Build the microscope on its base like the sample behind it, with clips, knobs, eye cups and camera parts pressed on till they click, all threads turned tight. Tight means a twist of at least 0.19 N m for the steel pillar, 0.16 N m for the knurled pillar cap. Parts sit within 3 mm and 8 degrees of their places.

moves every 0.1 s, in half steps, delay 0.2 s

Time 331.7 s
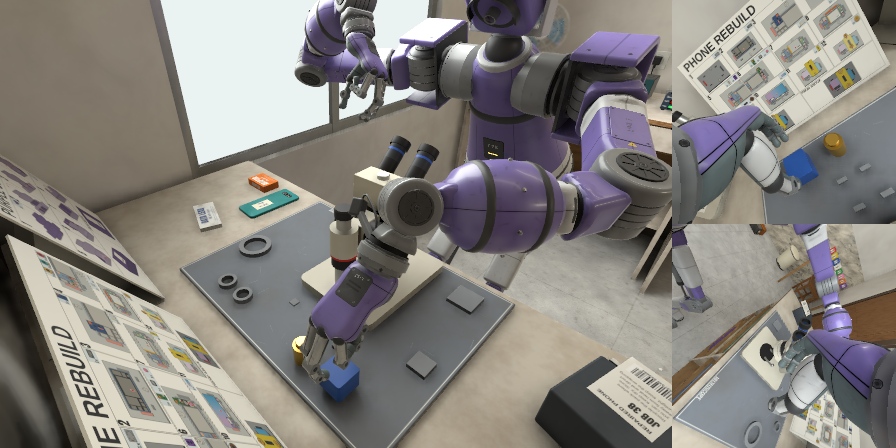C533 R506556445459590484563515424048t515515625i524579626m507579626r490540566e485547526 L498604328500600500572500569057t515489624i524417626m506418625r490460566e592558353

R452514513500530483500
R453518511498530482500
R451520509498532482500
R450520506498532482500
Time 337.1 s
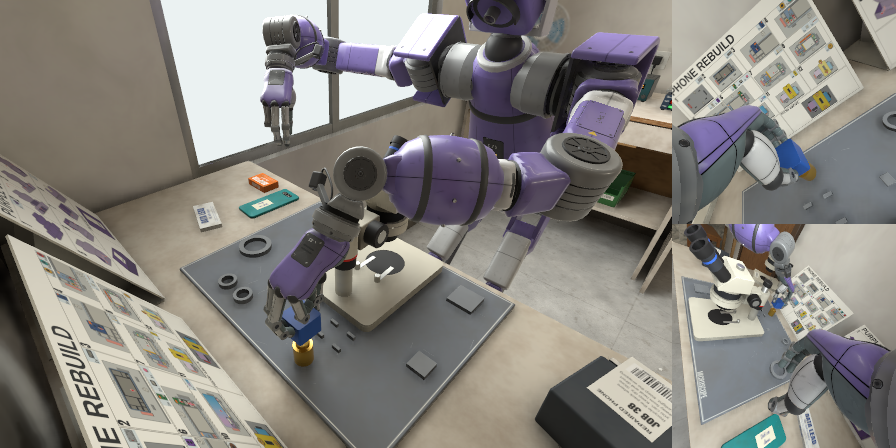C533 R470572452500600500490500401048t515515625i524579626m507579626r490540566e494545542 L484601341501600500572500569037t516479624i523427625m506427625r490457556e578556361

L500500500
hold
hold
L500504500
L500508500
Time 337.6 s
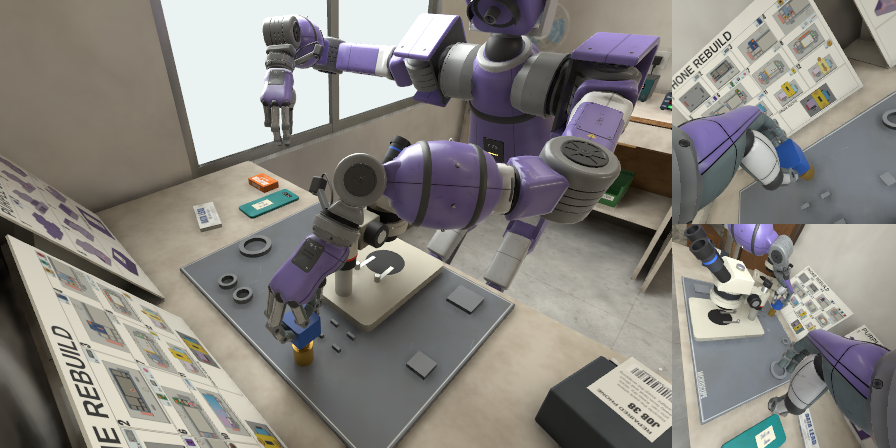C533 R470572451500600500490500401048t515515625i524579626m507579626r490540566e494545542 L484602341501600500572500569037t516479624i523427625m506427625r490457556e578556361

L500510500
L500510500499500497500
L500510500
L500508500500500500500
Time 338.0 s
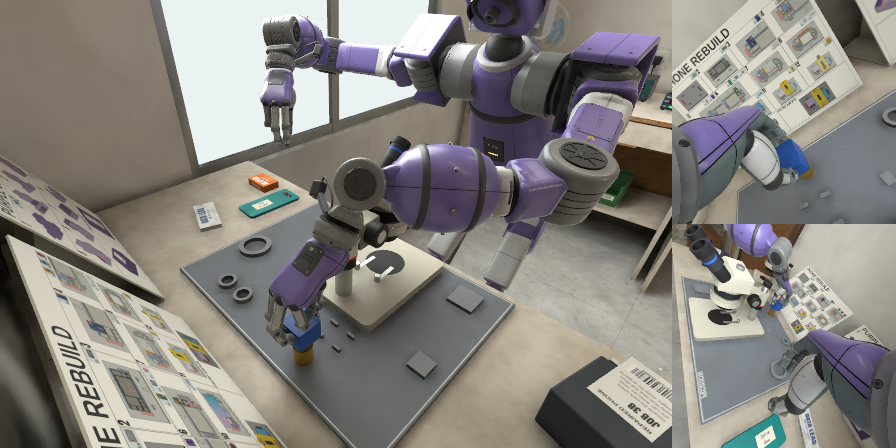C533 R470572451500600500490500401048t515515625i524579626m507579626r490540566e494545542 L484604341502600499572499569037t516479624i523427625m506427625r490457556e577557362

L500510500
L500510500
hold
L500500500
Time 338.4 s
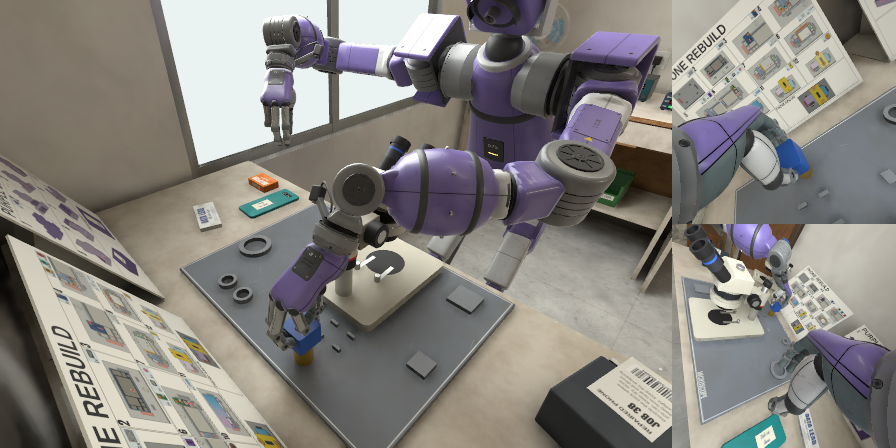C533 R470572452500600500490500401048t515515625i524579626m507579626r490540566e494545542 L484605341501600499572500569037t516479624i523427625m506427625r490457556e577558362

hold
Lt504454479m499524490
hold
hold
L500500500
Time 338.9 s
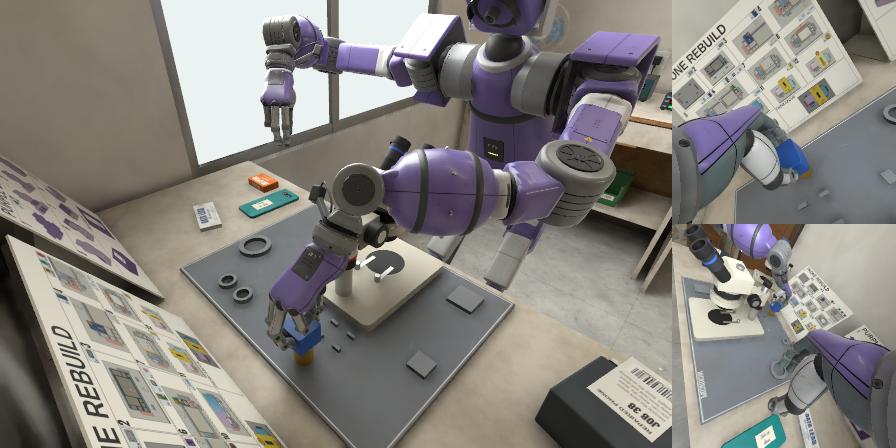C533 R470572452500600500490500401048t515515625i524579626m507579626r490540566e494545542 L484605341502600499572499569037t515479624i523427625m506427625r490457556e577558362

L500502500
L502506501
L502510501
L503514499
L504518500
L504522500
L504526500
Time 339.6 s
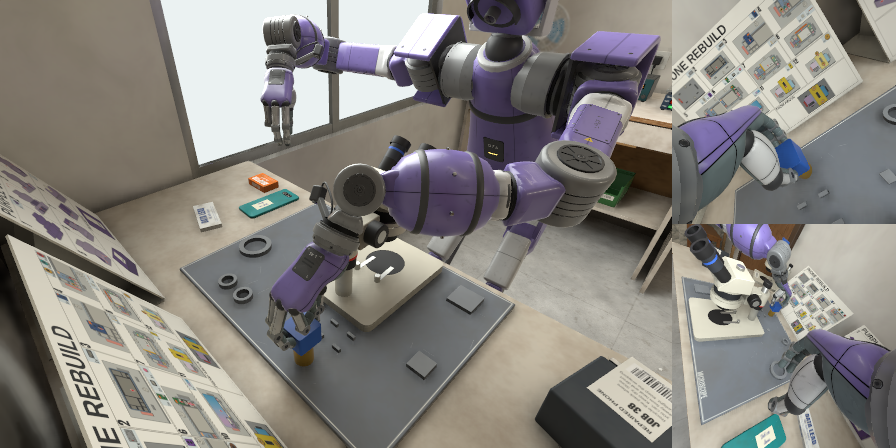C533 R470572452500600500490500401048t515515625i524579626m507579626r490540566e494545542 L484606341501600499572500569037t515479624i523427625m506427625r490457556e578558362

L506530500
L507534498
L507538498
L509542499
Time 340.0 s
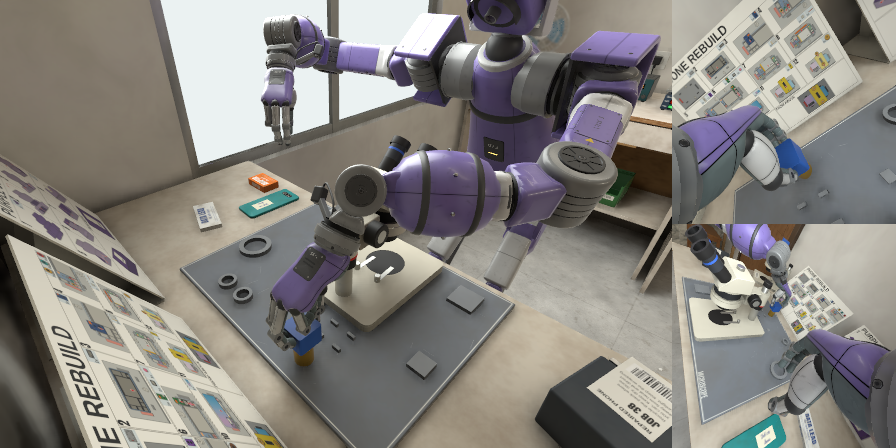C533 R470572452500600500490500401048t515515625i524579626m507579626r490540566e494545542 L484606341500600499573501569037t515479624i523427625m506427625r490457556e578559362

L509546499
L499502497500500500500
L498502499501500496500
hold
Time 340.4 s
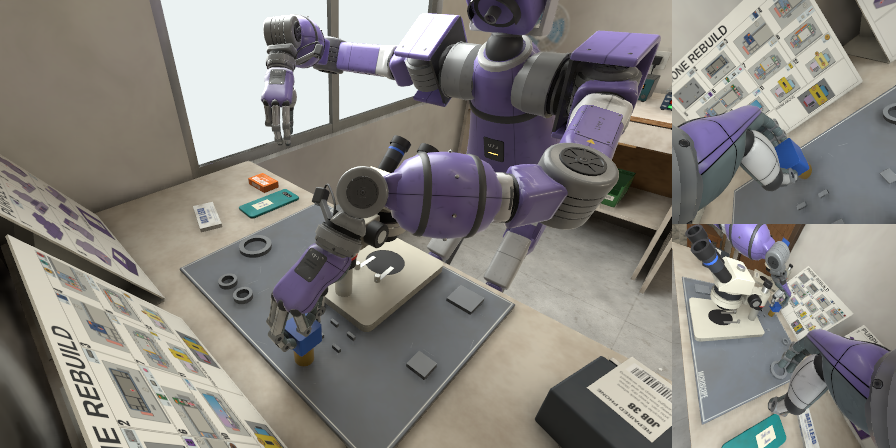C533 R470572452500600500490500401048t515515625i524579626m507579626r490540566e494545542 L485606341499600498573501569037t515479624i523427625m506427625r490457556e578559361

hold
hold
hold
L502486501501498498500
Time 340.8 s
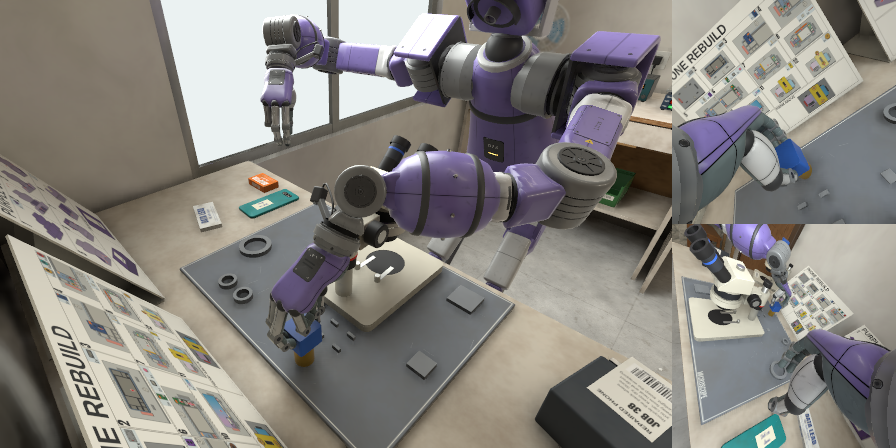C533 R470572452500600500490500401048t515515625i524579626m507579626r490540566e494545542 L484606341501600499573500569037t515479624i523427625m505427625r490457556e578559362

L502464501
L507432505
L519414512
L536408523e529458475
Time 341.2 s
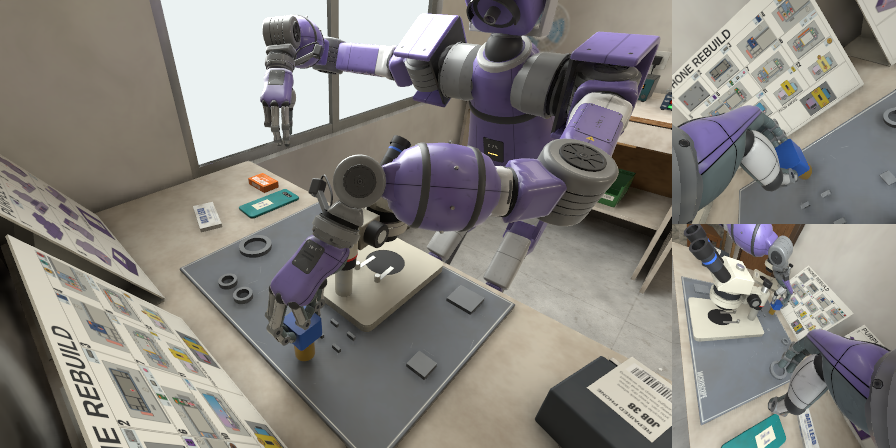C533 R470572451500600500490500401048t515515625i524579626m507579626r490540566e494545542 L485599341502600499572499569037t515479624i523427625m505427625r490457556e578556361

L551414533e544462470
L564416538500498500500e549466470
L566422541e542468476
R500500500 L564424545500498500500e535468482
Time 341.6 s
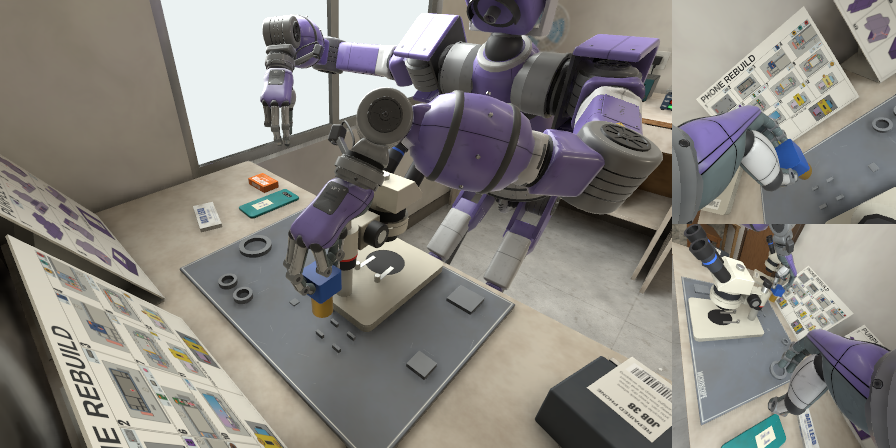C533 R470572451500600500490500401048t515515625i524579626m507579626r490540566e494545542 L496579348501600499572500570037t515479624i523427625m505427625r490457556e586548355

L562424550e531466487
L558426560e520462493
L551430567501498498500
L540436578500498500500e499454504
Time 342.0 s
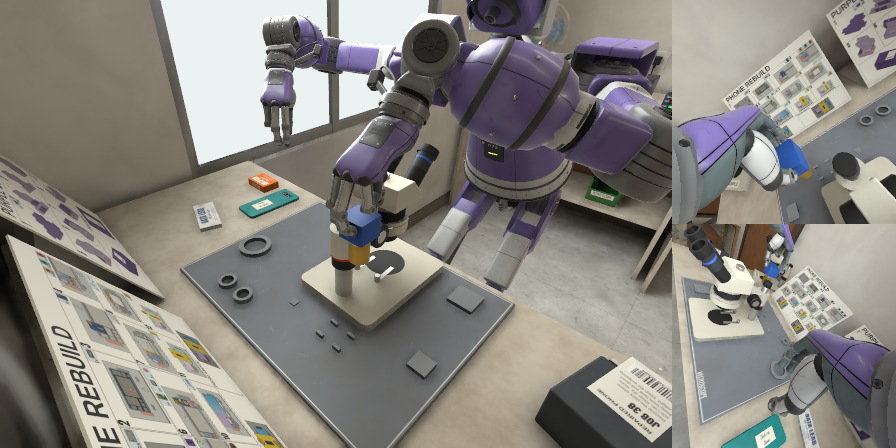C533 R470572451500600500490500401048t515515625i524579626m507579626r490540566e495545542 L509563359500600498571501570037t515479624i523427625m505427625r490457556e594541351

L532442588500498500500e496430511
L524448596e492410520
L517454597e487402532
L513472587501498498500e489418532
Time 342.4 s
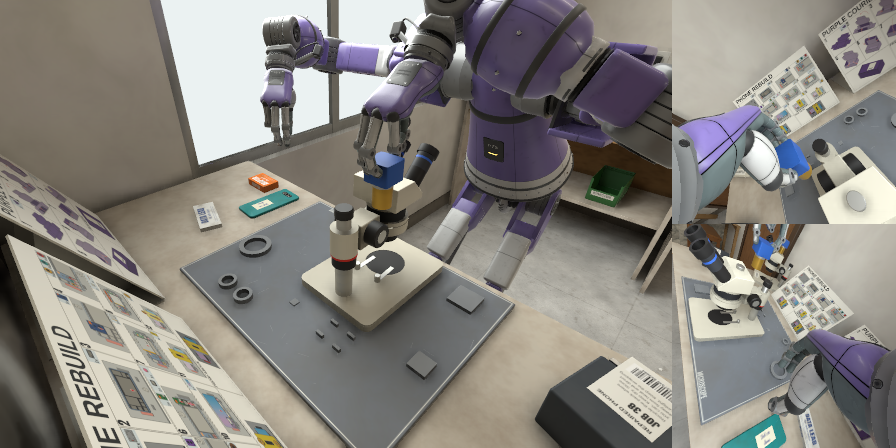C533 R470572451500600500490500401048t515515625i524579626m507579626r490540566e495545542 L517550377499600498570502571037t515479624i523427625m505427625r490457556e593526354

L509482575e489432532
L505504547e490466520
L504520523e493494506
L502518507502500501500
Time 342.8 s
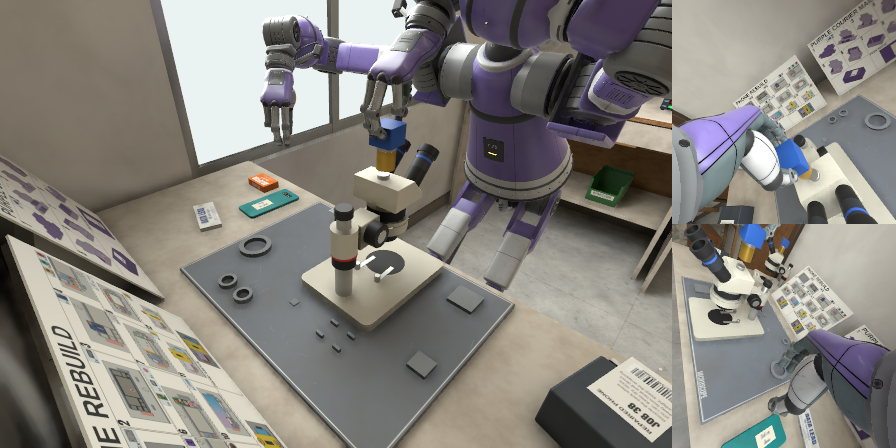C533 R470572452500600500490500401048t515515625i524579626m507579626r490540566e494545542 L519547393500600497569502572037t515479624i523427625m505427625r490457556e590512360

hold
hold
L500500500
L498504499499500502500
L498508499499500504500
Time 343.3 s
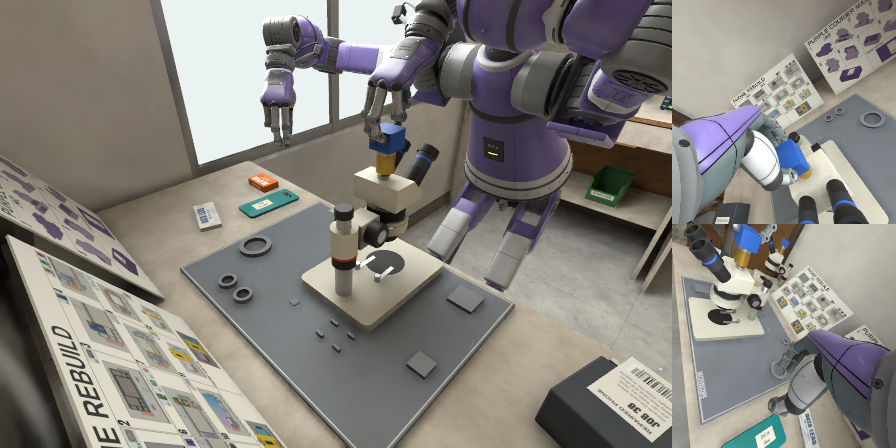C533 R470572451500600500490500401048t515515625i524579626m507579626r490540566e494545542 L519549394500600498569502572037t515479624i523427625m505427625r490457556e590513360

L500508500
L500510500
L500510500
L500510500
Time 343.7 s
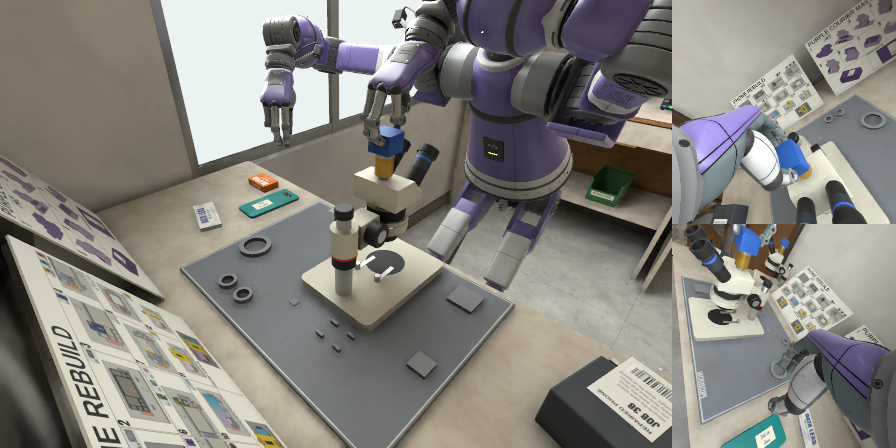C533 R470572451500600500490500401048t515515625i524579626m507579626r490540566e494545542 L519551393498600497569503572037t515479624i523427625m505427625r490457556e590514359

L500506500
L500498500
hold
hold
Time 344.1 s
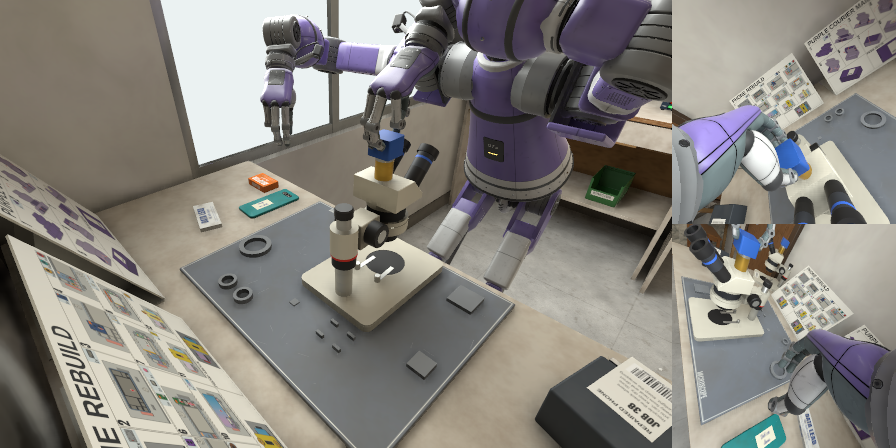C533 R470572452500600500490500401048t515515625i524579626m507579626r490540566e495545542 L519552393498600497569503572037t515479624i523427625m505427625r490457556e590515359

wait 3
L500500500
L500504500
L502508501
L502512501
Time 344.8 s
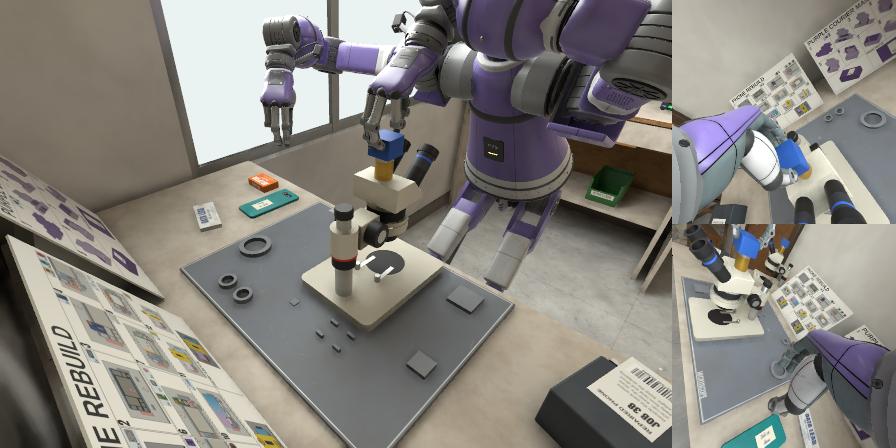C533 R470572451500600500490500401048t515515625i524579626m507579626r490540566e494545542 L519552393498600497569503572037t515479624i523427625m505427625r490457556e590515359

L503516499500500500500
L503520499
L503526499
L503530499
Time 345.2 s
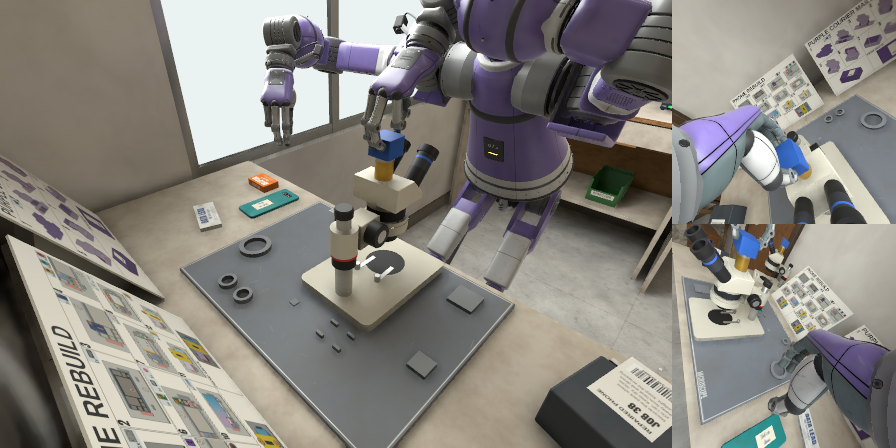C533 R470572452500600500490500401048t515515625i524579626m507579626r490540566e494545542 L519553394497600497569505572037t515479624i523427625m505427625r490457556e590515359

L503532499
L499500497500500500500
L498500499501500498500
hold
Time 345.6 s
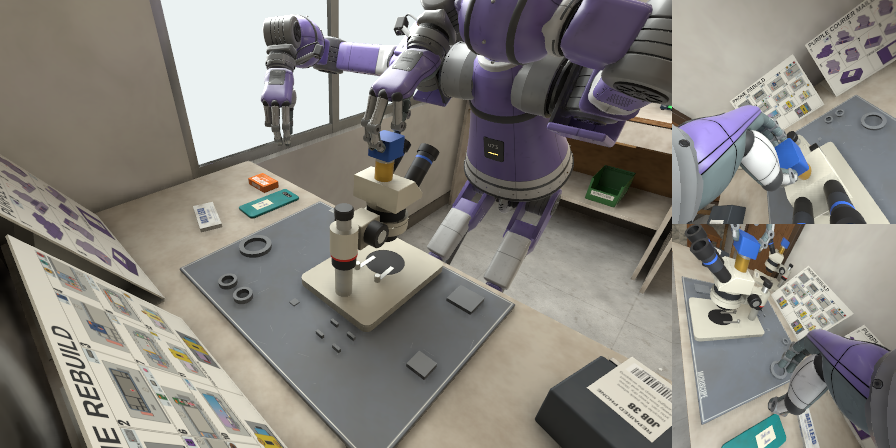C533 R470572452500600500490500401048t515515625i524579626m507579626r490540566e495545542 L519553393496600497569504572037t515479624i523427625m506427625r490457556e590516359

hold
hold
hold
L500500500
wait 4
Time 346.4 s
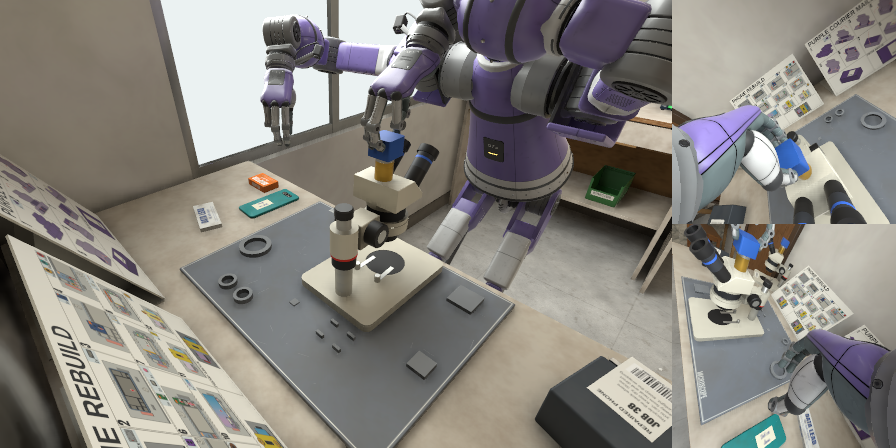C533 R470572451500600500490500401048t515515625i524579626m507579626r490540566e494545542 L519553393497600497569504572037t515479624i523427625m506427625r490457556e590516359

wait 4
R506506491496500494500t500504500i500495500m500496500 Lt503468490i499517496m500516495
R514514482489502489500t500505500i500494500m500495500 Lt501492498i500504499m500504499
R525522469484502481500t500505500i500494500m500495500 Lt500501500i500499500m500499500
R533528459480504475500t500505500i499494500m500495500 Lt500501500i500498500
R538532453476504473500t500505500i500494500m500495500 Lt500501500i500498500m500499500
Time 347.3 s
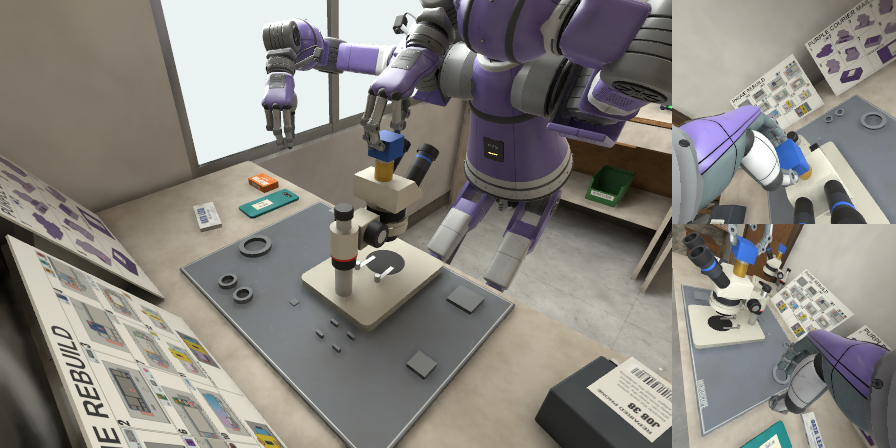C533 R473574447508599493488494401039t515519625i524573626m507574625r490540566e495545542 L519553393497600497569504572040t515481624i523426625m506426625r490457556e590516359

R537532455476504473500t500505500i500493500m500494500 Lt500501500i500498500m500498500
R538534453475504471500t500505500i500494500m500494500 Lt500507500i500494500m500493500r500501502
R536534452475504471500t500505500i500493500m500494500 Lt500508500i500493500m500490500r500502506
R539536451475504471500t500506500i500493500m500494500 Lt500505500i500496500m500494500r500503507
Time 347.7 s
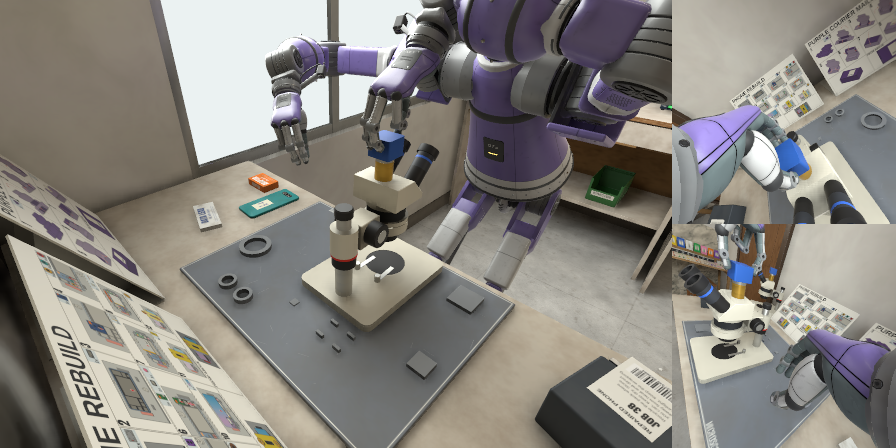C533 R482581437528593476483480404026t515525625i524565626m507567626r490540566e494548542 L519553393497600497569504572047t515484624i523422625m506422625r490457557e590516359

R538536453474504473500t500506500i500493500m500494500 L500498500t500501500m501500500r500502506
R537534455474504473500t499506500m500494500 L500486500501500498500r500501504
R538534453475504471500t499506500m500495500 L503472499
R537528456478504474500t500504499i499498499m500498499 L513466490498504499500
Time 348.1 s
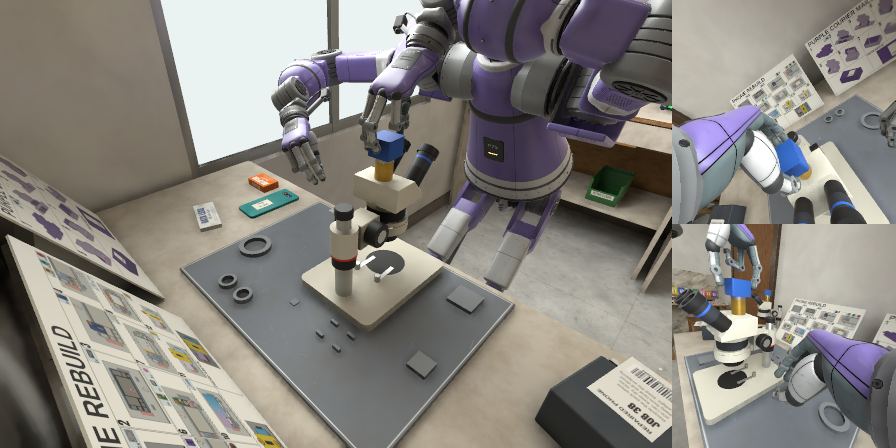C533 R491588425546579458474467409011t515532625i524557626m507560626r490540566e493556539 L519552393497600498569504572056t515489624i523418625m506418625r490460564e590515359

R538522459482502480500t501512496i499494497m499494497r500500498 L527470476500508500500t500499500
R544516455489502489500t500502500i500501500m500499500r500499500e494536472 L546484460501518498500r500500501
R547512452r500500501e485518466 L560500446501526498500
R542504459498500499500r500500501e484508470 L570512437501530498500
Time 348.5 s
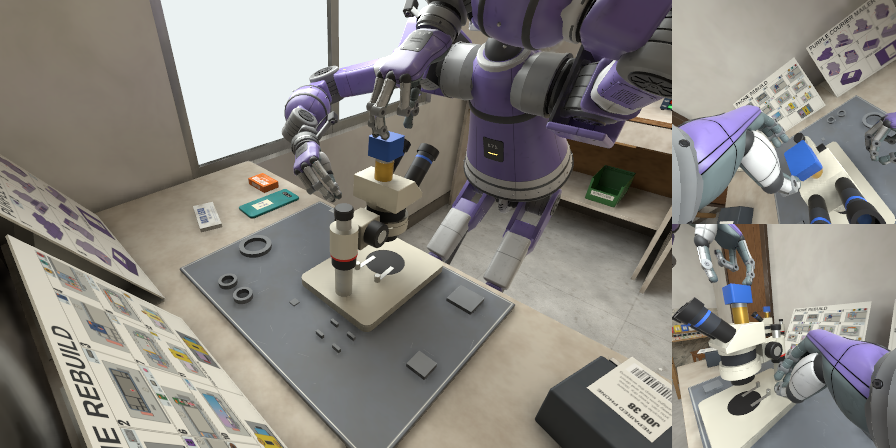C533 R500593415556565448467460415000t515541623i523553624m506554624r490540565e493567534 L524546389498600498574503567055t515488624i523418625m507418625r490460566e598515356

R533500472i500501500e488504476 L573520434501532498500
R518500488 L570528437501530498500
L569536439501530498500
R500500500 L564544441501532498500
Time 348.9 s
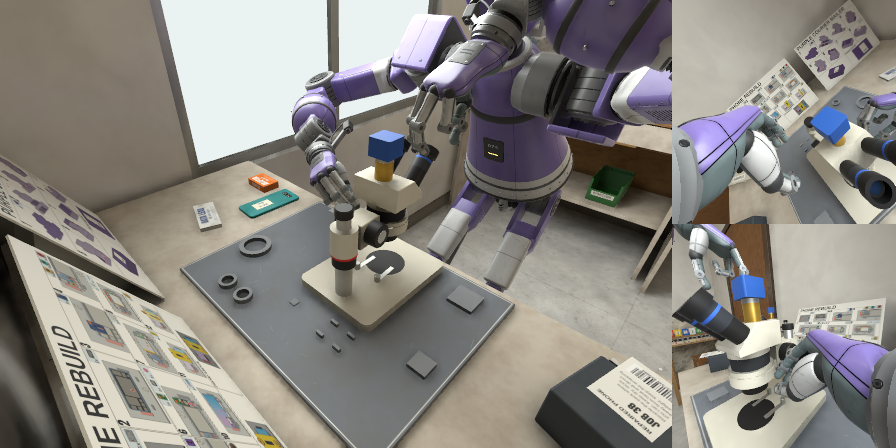C533 R507593409556564447467459415003t515538625i524556625m507556625r490540566e490568529 L540550375498600498587502548055t515488624i523418625m507418625r490460566e623526348

L561550443501532498500e610548511
L561554444501530498500e606540520
L560558446501530498500
L556556451501528498500
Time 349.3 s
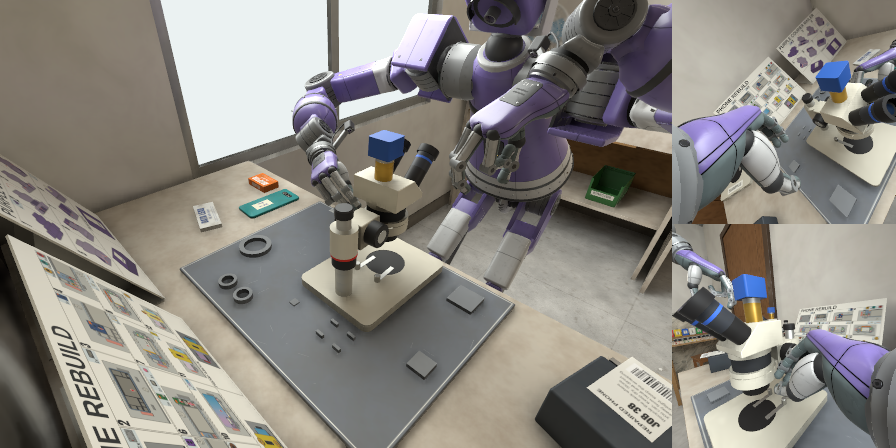C533 R507593409556564447467459415004t515537625i524556625m507556625r490540566e490568528 L554560362499600499596501527055t515488624i523418625m507418625r490460566e647536350

L547546458501524498500
L534536468501518498500
L520524482500512500500
L508510490
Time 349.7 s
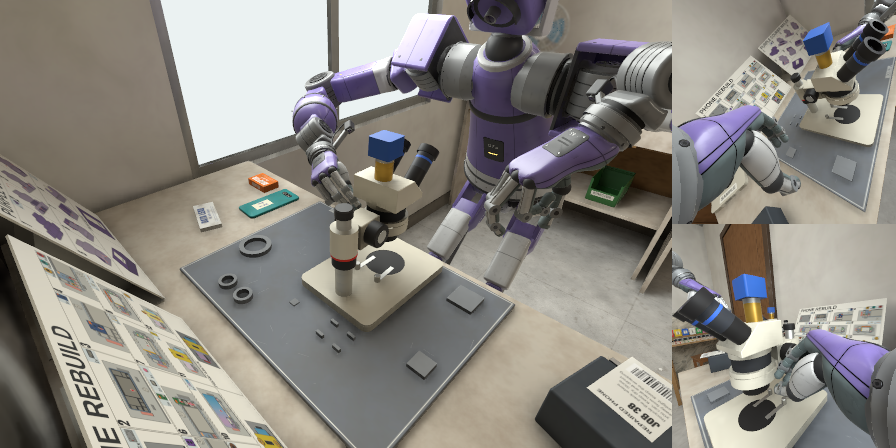C533 R507593409556564447467459415004t515537625i524556625m507556625r490540566e490568528 L564571353500600500600500509055t515488624i523418625m507418625r490460566e660542355

L501502496
hold
hold
R504500495
R507500492
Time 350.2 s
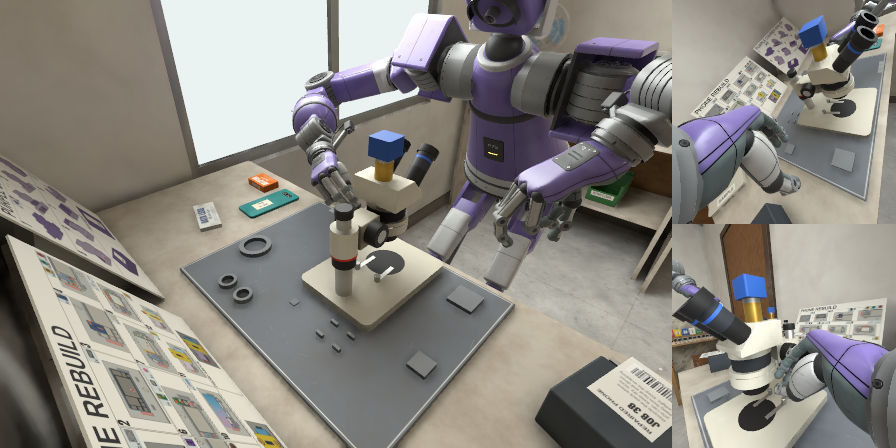C533 R507593409556564447467459415004t515537625i524556625m507556625r490540566e490568528 L565572352499600500600501507055t515488624i523418625m507418625r490460566e662542356

R510500491
R510500491
R510500491
R510502491
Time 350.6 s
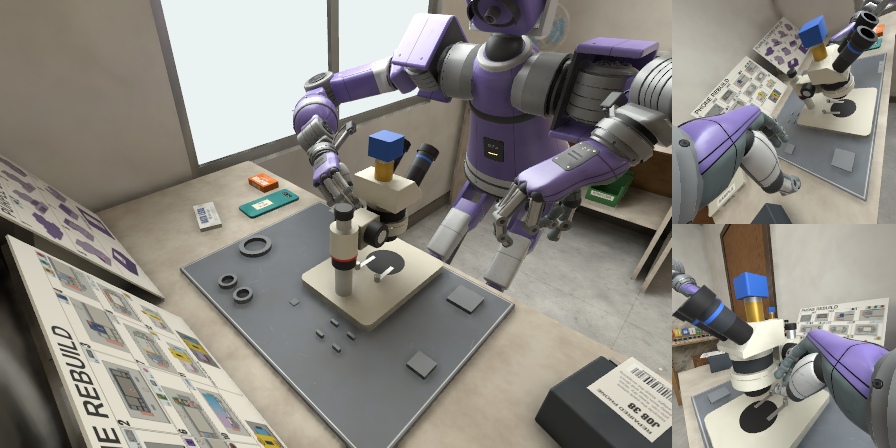C533 R509593407556564447467459415004t515537625i524556625m507556625r490540566e489568527 L565572352499600500600501507055t515488624i523418625m507418625r490460566e662542356

R513500490
R512502492
R509502493i501502501
Ri501503502
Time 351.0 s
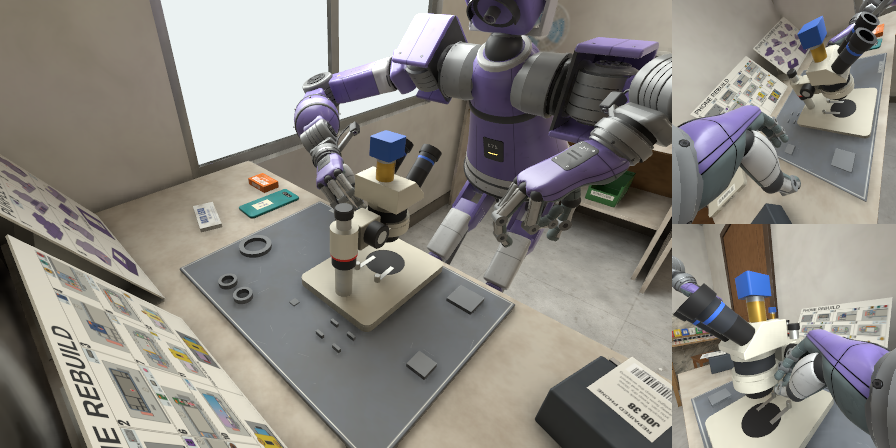C533 R511593405556564447467459415002t515537625i523554624m507556625r490540566e488568525 L565572352500600500600500507055t515488624i523418625m507418625r490460566e662542356

R503502499i501504502
Ri501505502
hold
Ri502506502
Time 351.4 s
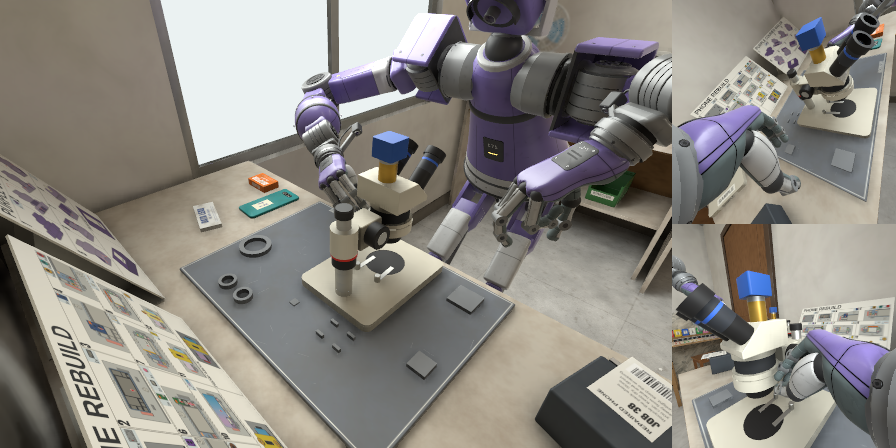C533 R511593405556564447467459415002t515537625i523553625m507556625r490540566e488568525 L565572352499600500600501507055t515488624i523418625m507418625r490460566e662542356

R499502502
R487502512i502507502
R473500524502500501500
R464494535504500506500
R460486542510498513500i499498499
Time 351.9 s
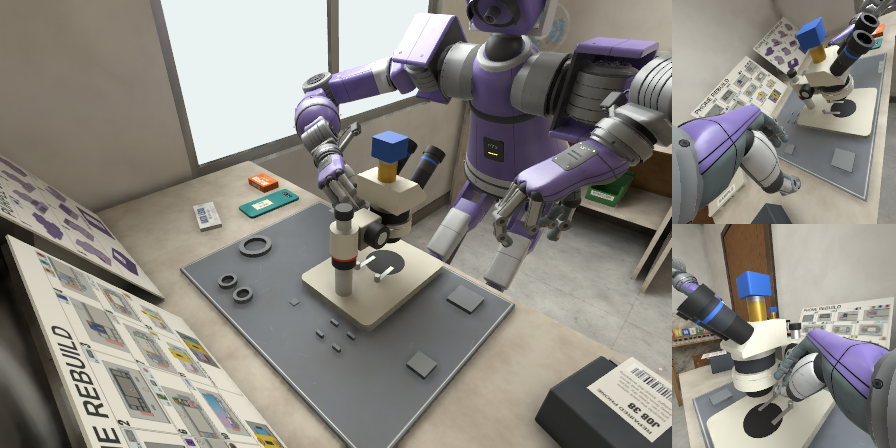C533 R509594407556564448467459415005t515537625i525559627m507556625r490540566e490568527 L565572352499600500600501507055t515488624i523418625m507418625r490460566e662542356

R456476547516498519500i499496499
R453468553521498523500i499497499
R452464556524496527500
R452466556524496527500
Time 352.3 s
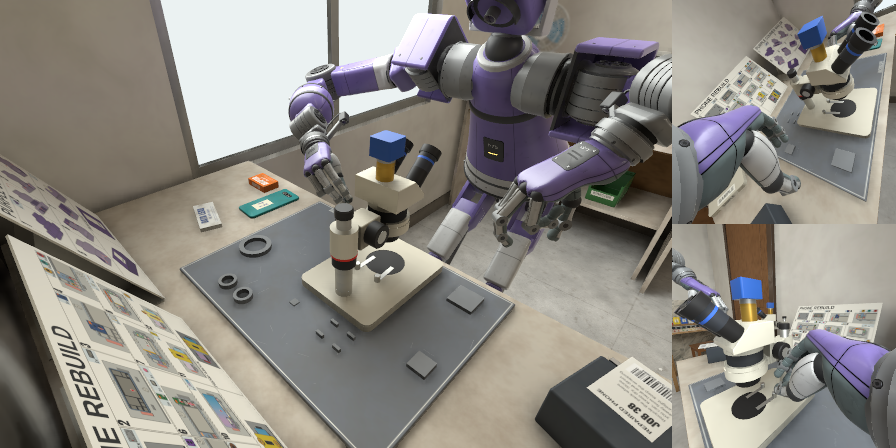C533 R500590417548575454472464411004t515537625i524557626m507556625r490540566e491558535 L565572352499600500600501507055t515488624i523418625m507418625r490460566e662542356

R452466556524496527500
R452466556524496527500
R453468554524496527500
R453468554524496527500
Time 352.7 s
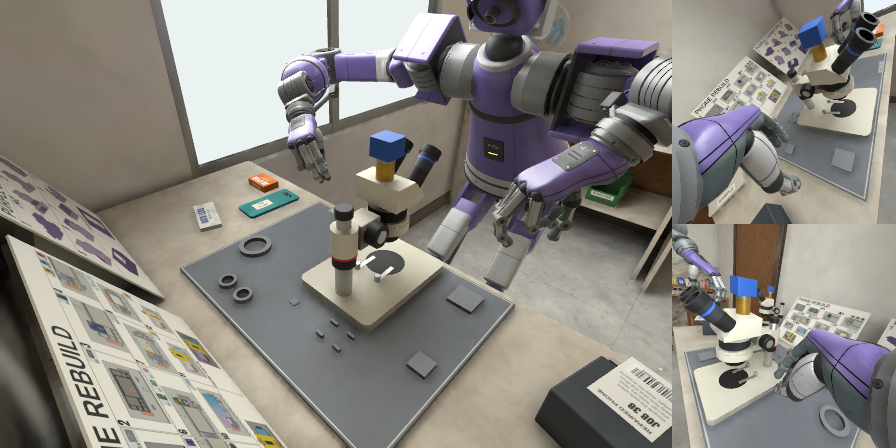C533 R489583430533590470481476405004t515537625i524557626m507556625r490540566e493549540 L565572352499600500600501507055t515488624i523418625m507418625r490460566e662542356

R455468555522496526500
R455470553522496526500
R459472548521496523500
R464476542520498521500
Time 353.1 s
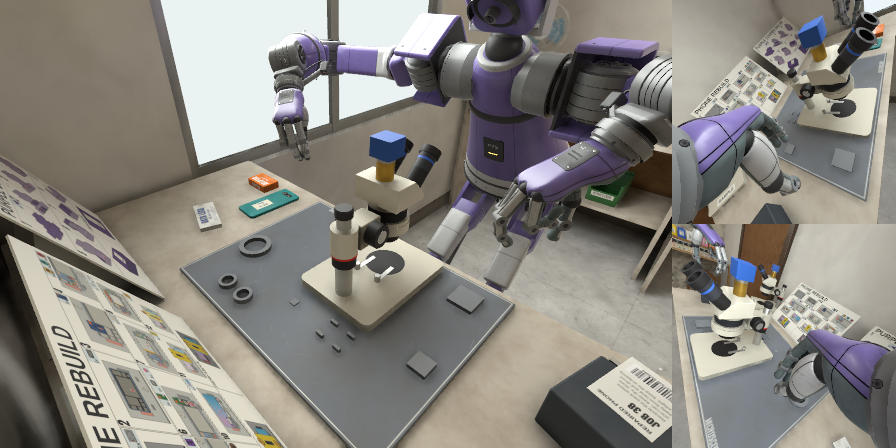C533 R478576443514598487487489402004t515537625i524557626m507556625r490540566e495545542 L565572352499600500600501507055t515488624i523418625m507418625r490460566e662542356

R474484528514498514500
R484492518507498509500
hold
R499500502502500501500
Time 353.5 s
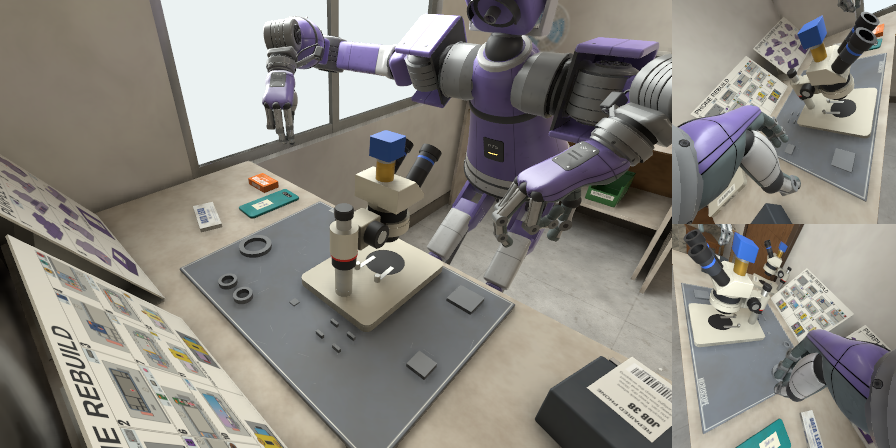C533 R470572451501600499490499401004t515537625i524557626m507556625r490540566e495544542 L565572352499600500600501507055t515488624i523418625m507418625r490460566e662542356

R500500500
hold
R503502497498500499500
R509506488496502494500
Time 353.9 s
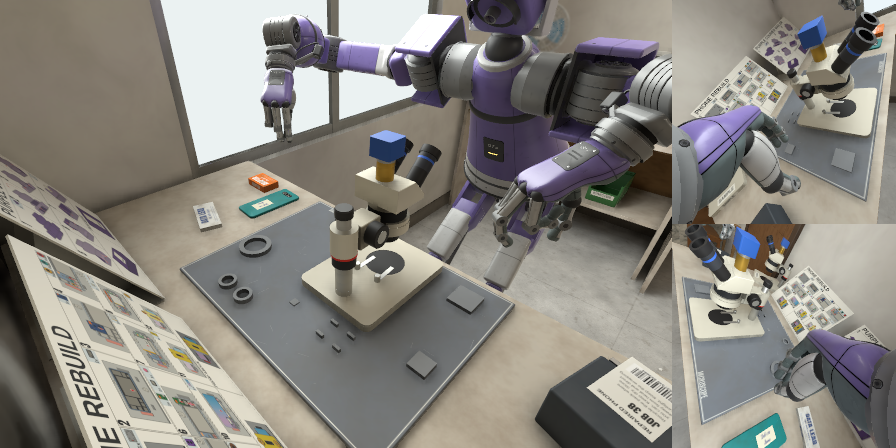C533 R470572452500600500490500401004t515537625i524557626m507556625r490540566e495544542 L565572352499600500600501507055t515488624i523418625m507418625r490460566e662542356

R516514481490502487500
R526524467482502480500
R536530458477504476500
R537530455476506473500
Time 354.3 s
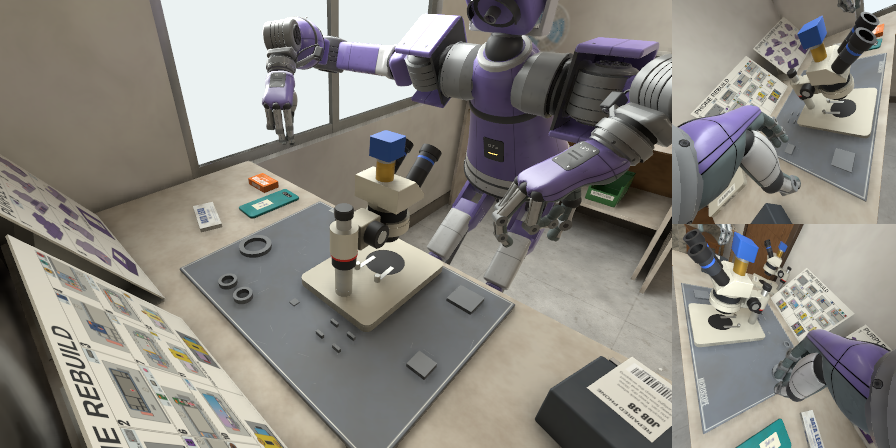C533 R473574448507600494488495401004t515537625i524557626m507556625r490540566e495545542 L565572352499600500600501507055t515488624i523418625m507418625r490460566e662542356

R538532453474506473500
R541534452474506473500
R540536453475506471500
R541536452475504471500
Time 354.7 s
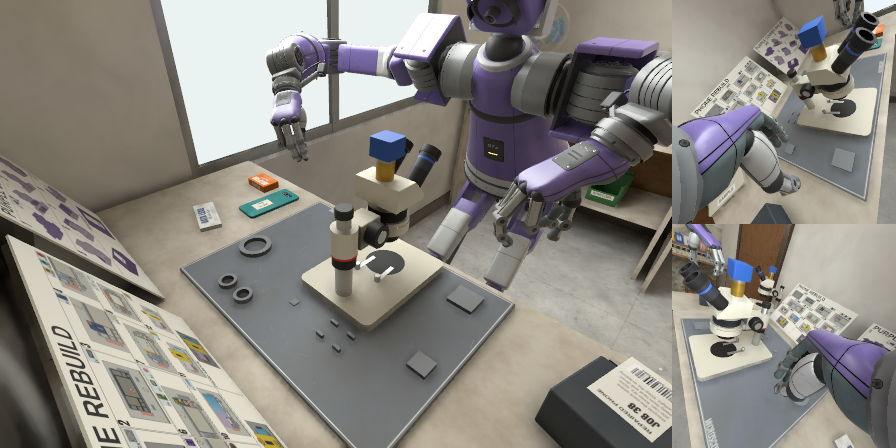C533 R482581437525594476482481404004t515538625i524557626m507556625r490540566e495547542 L565572352499600500600501507055t515488624i523418625m507418625r490460566e662542356

R541536452474504473500e491524486
R540534453474504473500
R537530455476506473500
R538528457478506474500
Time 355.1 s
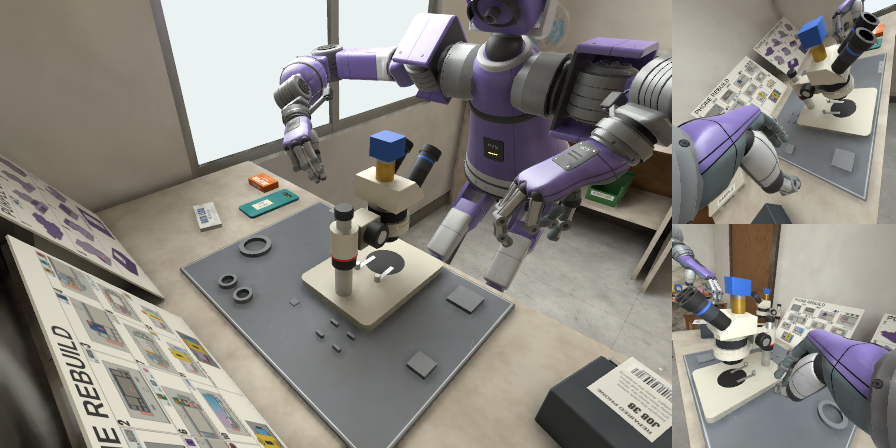C533 R492588426543580459473468409004t515538625i524557626m507556625r490540566e493553539 L565572352499600500600501507055t515488624i523418625m507418625r490460566e662542356

R538520459482504480500
R544516455
R547510452
R539502462
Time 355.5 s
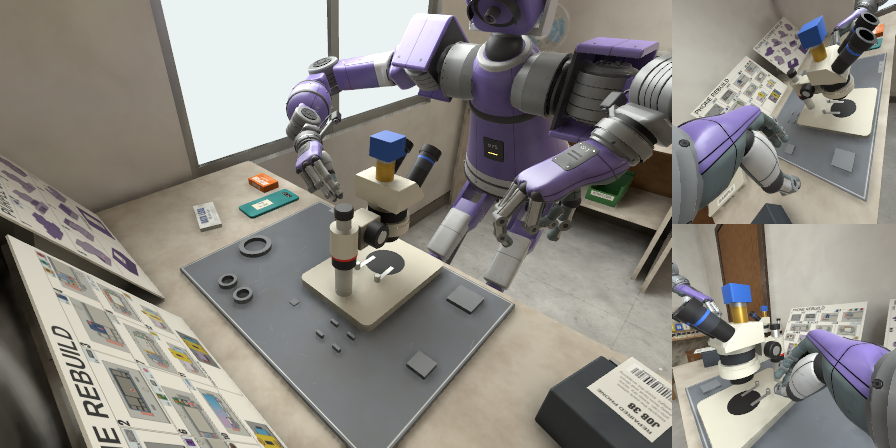C533 R501593416554565447464460416004t515538625i524557626m507556625r490540566e491562534 L565572352499600500600500507055t515488624i523418625m507418625r490460566e662542356

R527498474
R513498488498500499500
R503500497
R500502500500500500500
